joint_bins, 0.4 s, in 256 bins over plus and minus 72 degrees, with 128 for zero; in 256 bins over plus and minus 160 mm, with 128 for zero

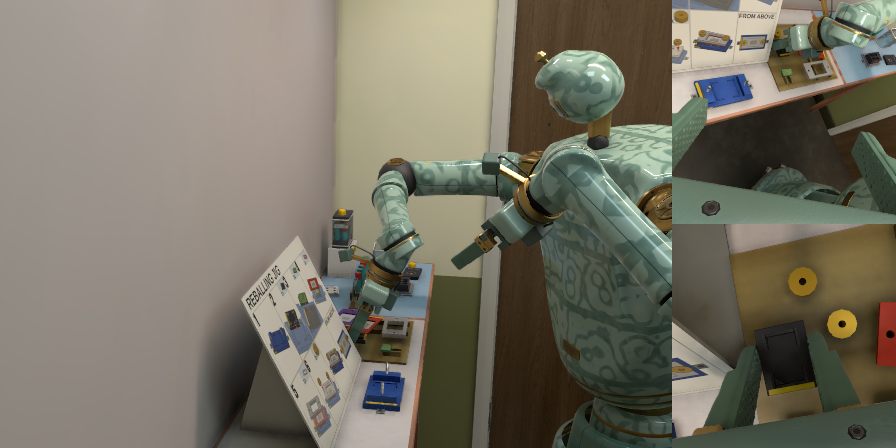R joints 103 36 -105 114 -153 97 75, 550 -162 757, 39 -13 -91, -34 -94 0, 36. L joints 65 65 -16 132 -95 89 -12, 438 180 1025, 24 -76 -60, -79 -52 34, 110. Torso joints 171. Camera 911 1238 1307, -22 -95 -22, -98 22 2

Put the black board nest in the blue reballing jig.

140 107 125 132 139 159 174 73 128 128 128 128 128 128 128 255 128
